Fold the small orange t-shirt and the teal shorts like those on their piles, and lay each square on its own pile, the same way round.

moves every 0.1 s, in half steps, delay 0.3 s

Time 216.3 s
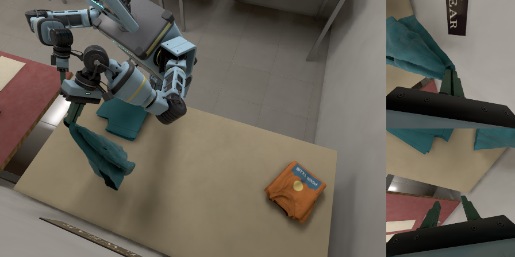C563 R331724427468586460540474412050e295698500 L393662335450560437456420459003e468690364

R498472500e518468518 L498472498e500470518
R498482498502500500500e520474520 L494486494502500500500e502476520
R498498496502500498500e516488514 L492500490502500498500e498490514
R498510498502500498500e504504504 L494512492502500498500e492504504
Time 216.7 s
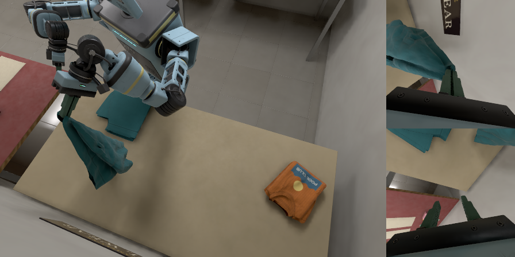C563 R331715427468586460540474412050e299688504 L393653335450560437456420459003e468681368

R498512500502500498500 L494514494
hold
hold
hold
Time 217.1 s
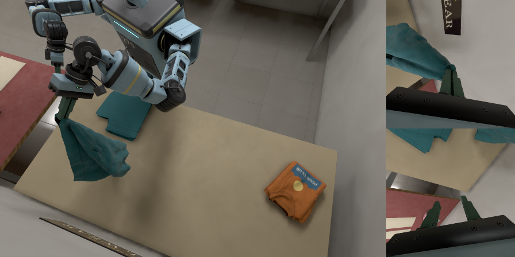C563 R331716426469587462540476412050e302686506 L391655333451562439454422457003e468679371

hold
hold
hold
hold
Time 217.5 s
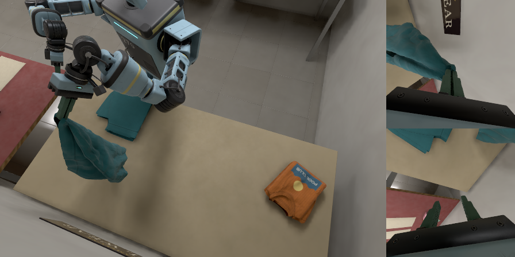C563 R331715426469587461540475412050e302686506 L391653334451562439455422458003e467679370

hold
hold
hold
hold
